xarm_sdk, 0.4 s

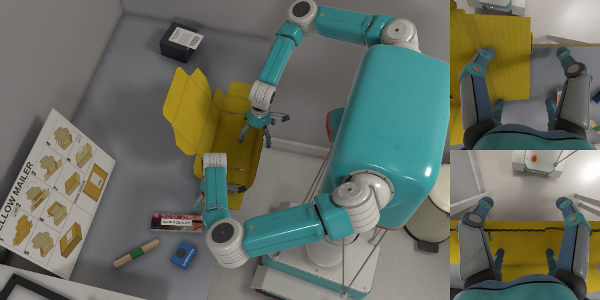R 377 -84 837, 0 0 -100, 59 80 0, 122, tips 0 -68 123, 67 0 123, 0 68 123, -68 0 123. L 424 207 817, -1 6 -100, -80 60 5, 123, tips 0 68 123, 66 0 123, 0 -68 123, -67 0 124. Base. Camera 168 848 2283, 17 -49 -86, -93 -36 2
right.set_servo_cartesian([377.4, -83.7, 836.9, 180.0, 0.2, 143.6])
right.set_gripper_position(824)
right.move_thumb(0.0, -68.0, 122.7)
right.move_index(67.4, 0.0, 123.3)
right.move_middle(0.0, 67.7, 123.2)
right.move_ring(-67.6, 0.0, 123.0)
left.set_servo_cartesian([424.0, 206.6, 816.8, 177.3, 2.5, -127.2])
left.set_gripper_position(826)
left.move_thumb(0.0, 67.9, 123.3)
left.move_index(66.5, 0.0, 123.1)
left.move_middle(0.0, -68.1, 122.9)
left.move_ring(-66.7, 0.0, 123.6)
base.move(0.0, 0.0, 0.0)

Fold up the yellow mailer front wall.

right.set_servo_cartesian([393.0, -81.4, 820.7, 179.9, 0.2, 143.6])
right.set_gripper_position(828)
right.move_thumb(0.0, -68.2, 122.7)
right.move_index(67.8, 0.0, 123.2)
right.move_middle(0.0, 67.4, 123.8)
right.move_ring(-67.4, 0.0, 123.6)
left.set_servo_cartesian([421.8, 206.9, 807.4, 176.3, 4.0, -126.8])
left.set_gripper_position(837)
left.move_thumb(0.0, 68.4, 122.6)
left.move_index(72.5, 0.0, 123.0)
left.move_middle(0.0, -68.4, 122.9)
left.move_ring(-67.8, 0.0, 122.8)
